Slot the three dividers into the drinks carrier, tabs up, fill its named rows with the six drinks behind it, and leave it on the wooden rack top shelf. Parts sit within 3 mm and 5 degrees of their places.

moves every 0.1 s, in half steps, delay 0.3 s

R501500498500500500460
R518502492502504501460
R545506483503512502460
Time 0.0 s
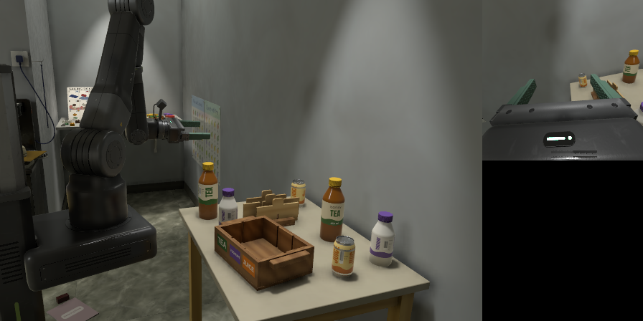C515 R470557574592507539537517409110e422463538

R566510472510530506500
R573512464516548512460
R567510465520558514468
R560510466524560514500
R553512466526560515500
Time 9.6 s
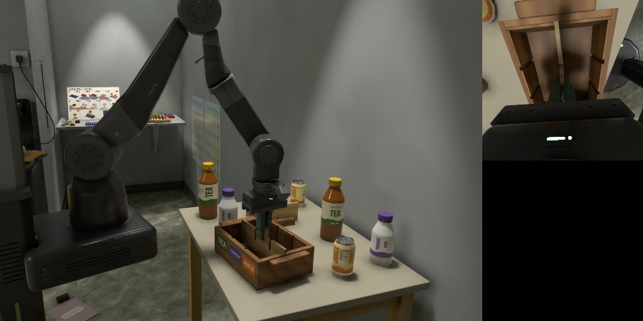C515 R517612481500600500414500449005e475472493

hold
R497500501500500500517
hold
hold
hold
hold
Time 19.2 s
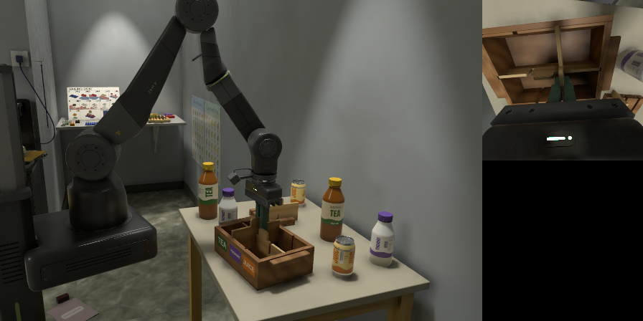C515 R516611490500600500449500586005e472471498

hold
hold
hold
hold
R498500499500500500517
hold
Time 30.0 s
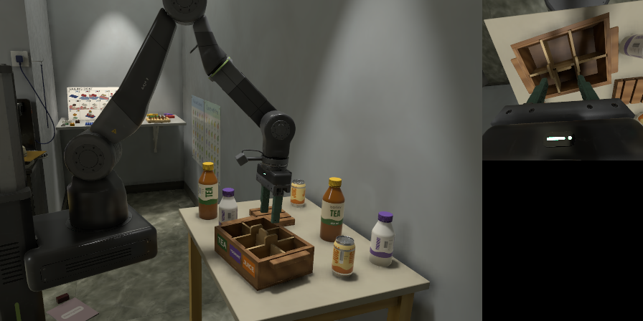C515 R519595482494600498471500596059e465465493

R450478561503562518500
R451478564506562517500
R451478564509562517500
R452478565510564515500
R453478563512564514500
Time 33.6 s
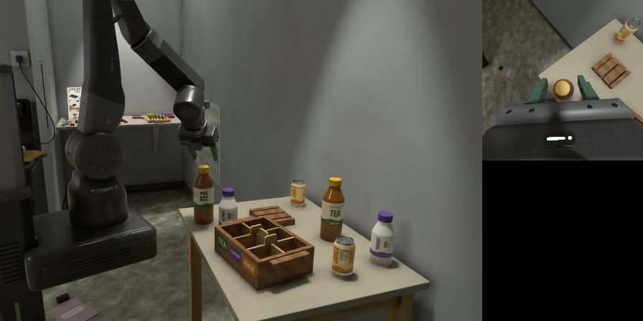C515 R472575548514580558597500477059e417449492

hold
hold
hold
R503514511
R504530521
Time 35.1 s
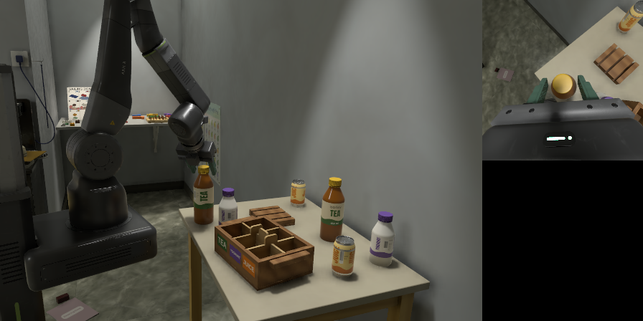C515 R472587548517580558596500472059e430452500

hold
R500498500500500500460
R500498500500500500465
R500494500
R500470500
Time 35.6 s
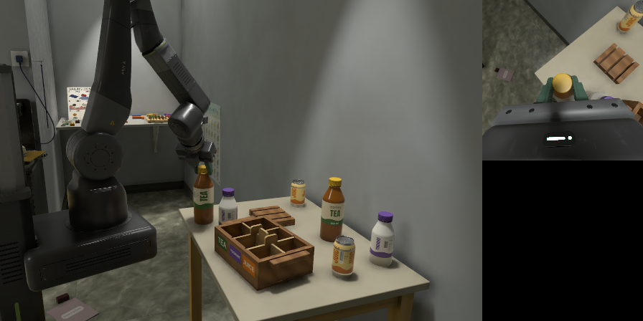C515 R472587548517580558596500472035e430452500

R500440500500502500500
R498412499502504501500
R498392499503508499500
R501384498502514497500
R506386497502518497500
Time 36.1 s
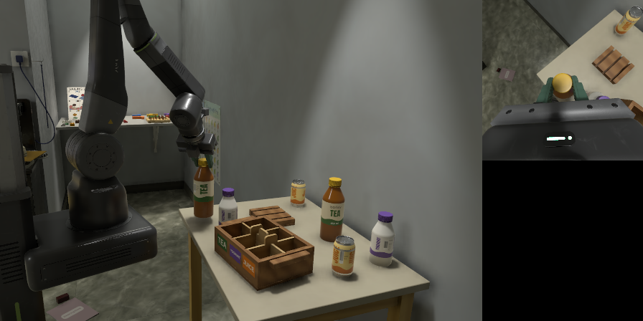C515 R472579548516581557596501472035e422450496

R517392487503522499500
R532400473503524499500
R552424452501524498500
R569452434501522498500
R579474426501522498500
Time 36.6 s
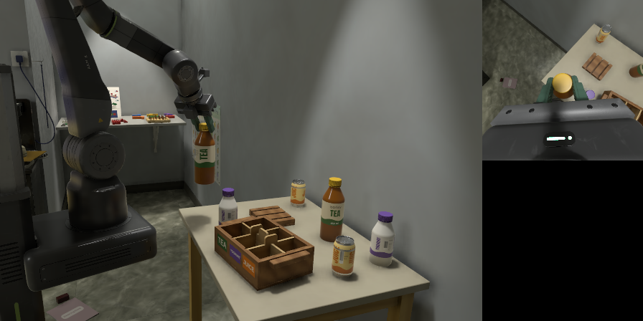C515 R474549545525581554590500457035e396450473

R581488422501520498500
R580494420501520498500
R580496420500520500500
R580500420500520500500
R579508421501520498500
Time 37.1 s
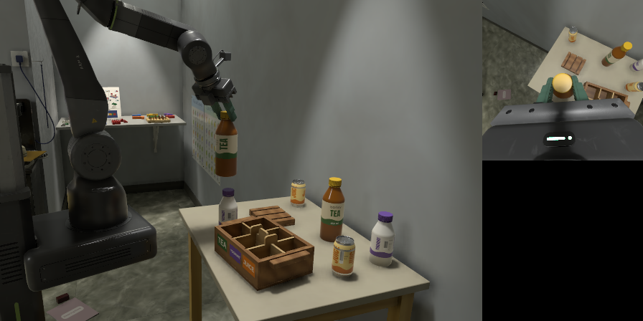C515 R493540526536580548580500440035e391450477

R572532429501522498500
R559560440500522500500
R536584463500518500500
R516592481500510500500
R501580494
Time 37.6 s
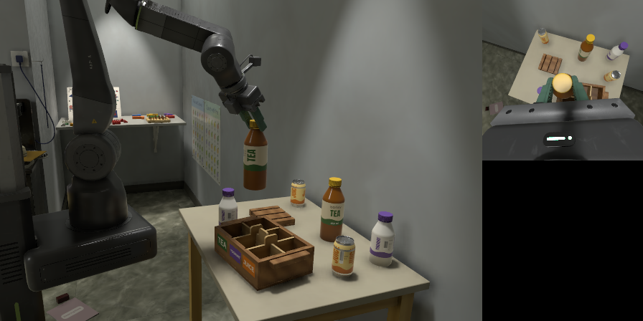C515 R514545506545580540567500426035e405449485

R497560498499502502500
R497530498
hold
hold
hold
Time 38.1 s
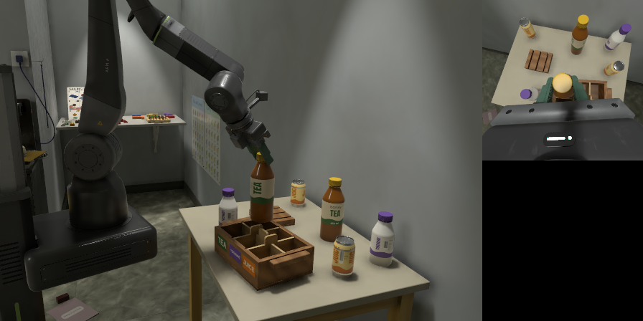C515 R517565502547580537562500421035e424450487

hold
hold
R497498501
hold
R497496501
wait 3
R498508499503500499500
R497520498
R497528498
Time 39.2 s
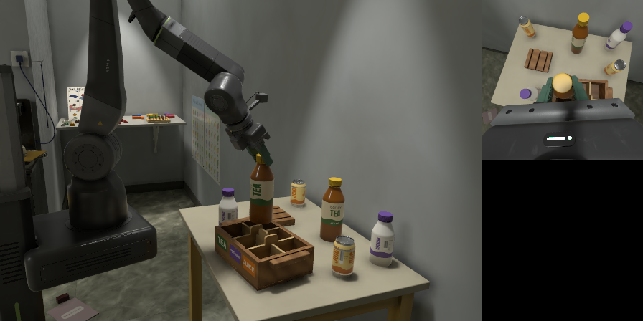C515 R517565502547580537562500421035e425450487

R496532500
R496544500
R497554501
R498548499
R498536499
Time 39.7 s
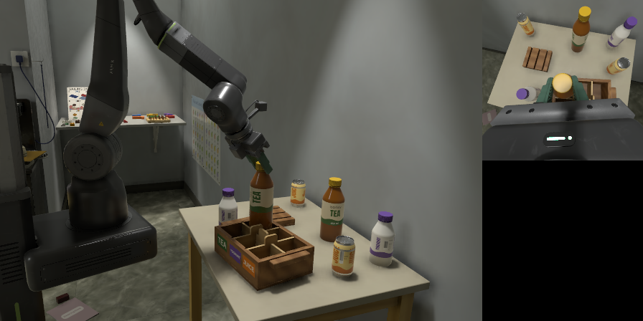C515 R517572502547580538562500421035e431451487

R496522500
R496514500
hold
hold
R497496501
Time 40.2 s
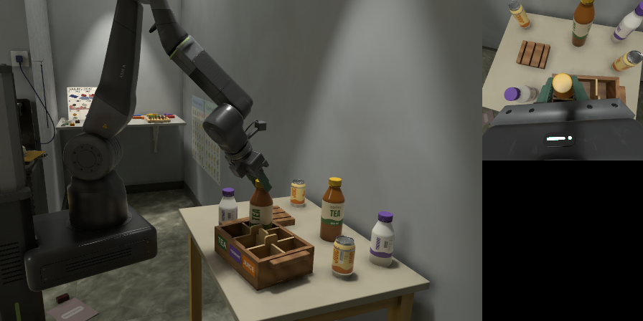C515 R517584502547580538562500421035e443455487

hold
R499500502500500500511
hold
R498498499
hold
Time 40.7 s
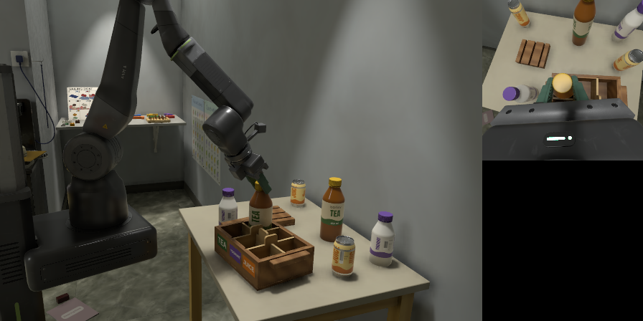C515 R517585502547580538562500422035e444455487

hold
hold
R499496502
R498476503
R501460510498500499531
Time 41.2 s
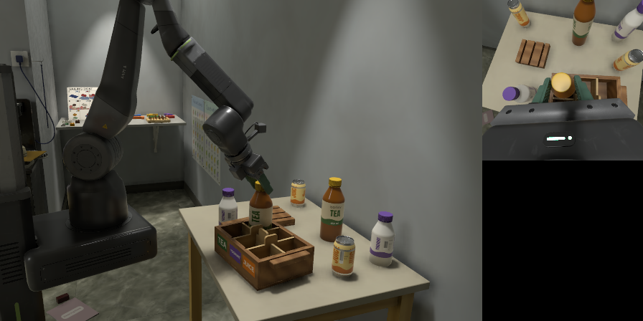C515 R517585502547580538562500422046e444455487

R514472539499496497500
R530498571501492498500
R539516588503488499500
R540522593504484498500
R539522595503480495500
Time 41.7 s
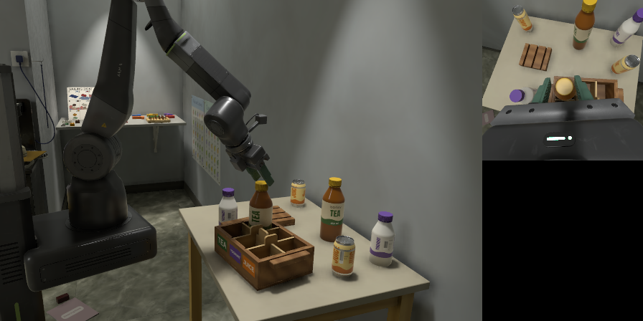C515 R518579506547579538563500422056e440453488

R538522597503480495500
R536520596505480496500
R537520594504480498500
R539520595504480498500
R539522595505480496500
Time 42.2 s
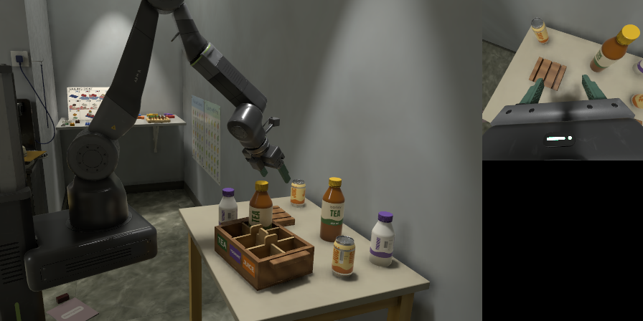C515 R529585531543578546574500433077e454460499

R537520594506480497500
R537520594506480497500
R536520593504482498500
R537522587504486498500
R527526567
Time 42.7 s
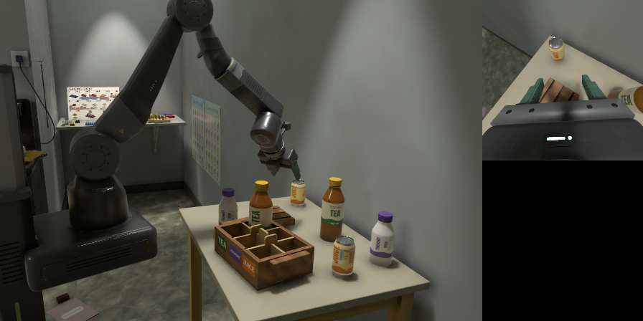C515 R540591557535575557585500448077e467470511

R518528543501498498500
R509516519
R501504505
hold
hold
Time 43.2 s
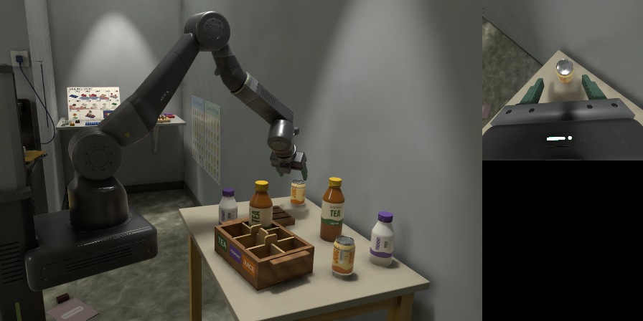C515 R549598578529573562590500457077e476481522

hold
hold
R499498497
hold
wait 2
R507510511
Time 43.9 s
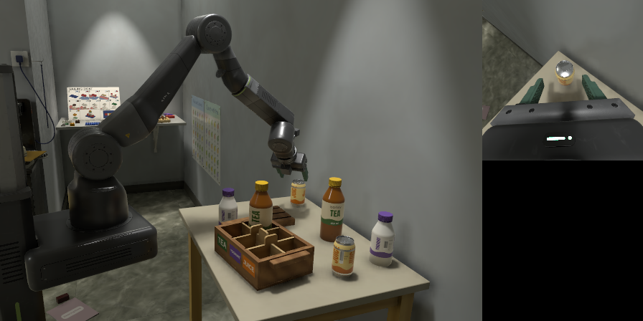C515 R549599578530573562590500457077e477482522

R517524526
R520532533
R518530532500498500500
R514528527
R510526522500500500500
R504514514
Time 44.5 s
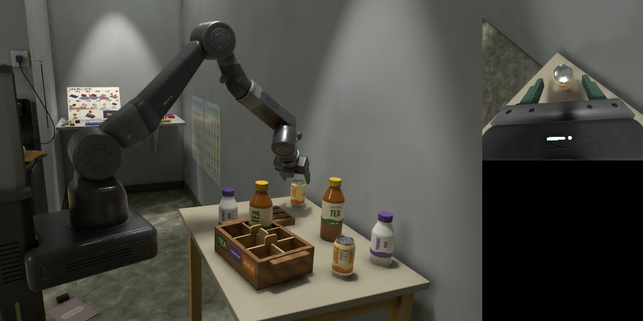C515 R553604583529573562590500457077e480487526

hold
hold
R499498497500500500471
hold
hold
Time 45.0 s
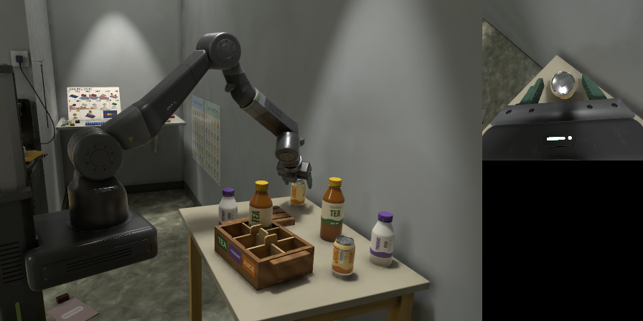C515 R555609588529573562591500458077e483492530

hold
hold
hold
R498494499
R499472497
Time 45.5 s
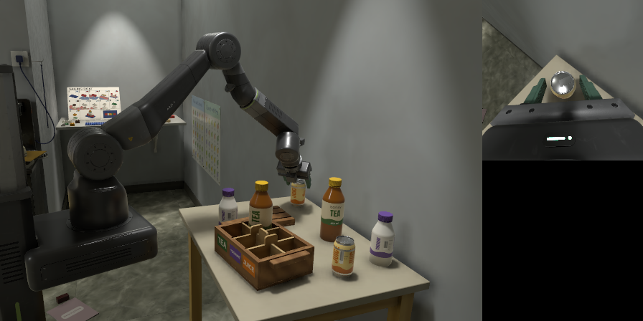C515 R555609588529573562591500458056e483492530

R498442492501502498494
R497420473501504498500
R496418449500508500500
R498436422500512500500
R498458406500514500500
